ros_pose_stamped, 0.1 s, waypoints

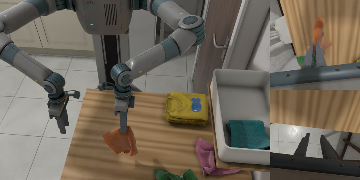R 658 -152 132, 13 0 -99, 99 -7 13, 37. L 729 129 228, 24 -1 -97, -97 8 -24, 7. Base. Camera 1388 198 1184, -68 -2 -74, -2 100 -1
right_pose: {position: {x: 0.6581, y: -0.1520, z: 0.1317}, orientation: {x: 0.730, y: 0.681, z: 0.048, w: 0.048}}
right_gripper: {position: 0.0374}
left_pose: {position: {x: 0.7288, y: 0.1292, z: 0.2282}, orientation: {x: -0.672, y: 0.730, z: -0.086, w: 0.089}}
left_gripper: {position: 0.0073}
base: {forward: 0.0000, left: 0.0000, turn_left: 0.000}

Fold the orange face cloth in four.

right_pose: {position: {x: 0.6581, y: -0.1517, z: 0.1320}, orientation: {x: 0.730, y: 0.681, z: 0.046, w: 0.047}}
left_pose: {position: {x: 0.7294, y: 0.1220, z: 0.2051}, orientation: {x: -0.678, y: 0.725, z: -0.091, w: 0.082}}
left_gripper: {position: 0.0054}
base: {forward: -0.0001, left: 0.0005, turn_left: 0.000}
